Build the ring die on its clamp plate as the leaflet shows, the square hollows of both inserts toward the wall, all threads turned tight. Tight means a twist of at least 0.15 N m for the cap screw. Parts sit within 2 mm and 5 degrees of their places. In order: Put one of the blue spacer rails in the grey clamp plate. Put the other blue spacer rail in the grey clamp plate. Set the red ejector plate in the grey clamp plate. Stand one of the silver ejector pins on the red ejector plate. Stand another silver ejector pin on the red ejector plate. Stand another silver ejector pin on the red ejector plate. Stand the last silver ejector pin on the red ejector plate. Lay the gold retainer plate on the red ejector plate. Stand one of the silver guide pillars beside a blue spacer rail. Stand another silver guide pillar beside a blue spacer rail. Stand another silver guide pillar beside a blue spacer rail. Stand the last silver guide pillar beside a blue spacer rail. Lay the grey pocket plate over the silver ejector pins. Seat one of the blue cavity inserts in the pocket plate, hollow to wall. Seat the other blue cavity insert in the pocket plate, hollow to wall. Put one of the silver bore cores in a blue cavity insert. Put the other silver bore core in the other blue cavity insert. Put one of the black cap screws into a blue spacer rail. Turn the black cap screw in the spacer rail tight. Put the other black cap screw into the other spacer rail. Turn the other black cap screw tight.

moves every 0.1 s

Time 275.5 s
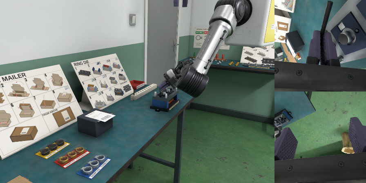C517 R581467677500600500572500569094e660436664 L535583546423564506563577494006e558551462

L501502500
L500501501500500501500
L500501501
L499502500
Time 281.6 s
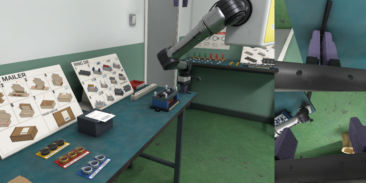C517 R581467677500600500572500569094e660436664 L584611617500600499435500424006e545542549

hold
L499503498500500500510
hold
hold
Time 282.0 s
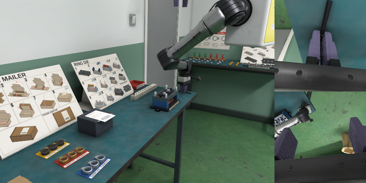C517 R581467677500600500572500569094e660436664 L584611617501600499435500424006e545542549

hold
hold
hold
L500496500
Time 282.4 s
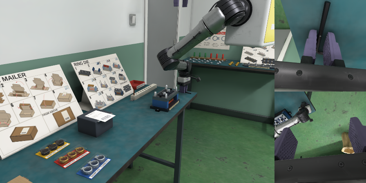C517 R581467677500600500572500569094e660436664 L583612617500600499435500424016e545542548

L500491500
L499480501501500500524
L499468501
L499457500
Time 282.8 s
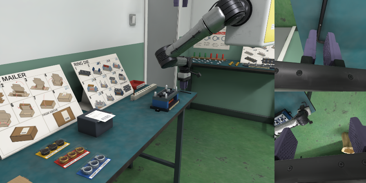C517 R581467677500600500572500569094e660436664 L583602617500600500435501424016e542540548

L500450500
L500449500
L500452500499500500500
L500463500
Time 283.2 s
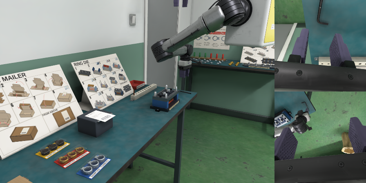C517 R581467677500600500572500569094e660436664 L583584616500600500435500424040e536532549

L500479501
L501492500
L501497500
hold
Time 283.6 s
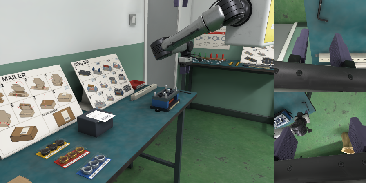C517 R581467677500600500572500569094e660436664 L583578616500600500435500424040e535529550

hold
hold
hold
hold
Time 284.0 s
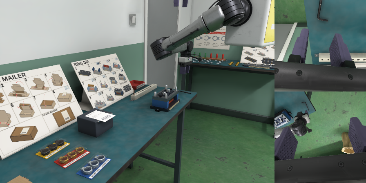C517 R581467677500600500572500569094e660436664 L583578617500600500435500424040e535529550

hold
hold
hold
hold
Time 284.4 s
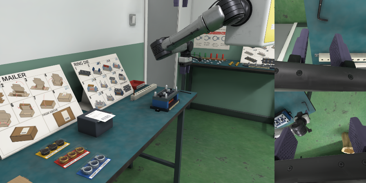C517 R581467677500600500572500569094e660436664 L583578617500600500435500424040e535529550

done
